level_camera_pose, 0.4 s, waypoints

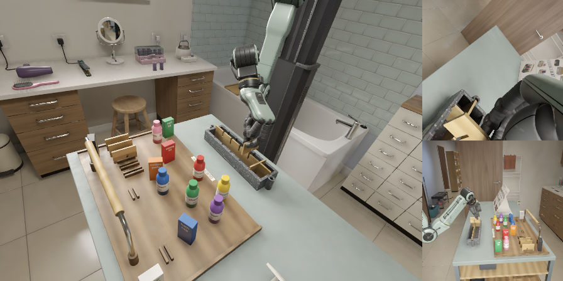R 174 402 542, -18 97 -17, 58 -4 -82, 0, tips 20 46 149, 31 65 150, 9 66 150, -14 52 67. Base. Camera 527, 7 61 79, 99 -12 0
R544601385482597483558496418000t500500500i500500500m500500500r500500500 B500500500

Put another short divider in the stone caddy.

R544603386478595479559496419000t502514495i498493497m499493497
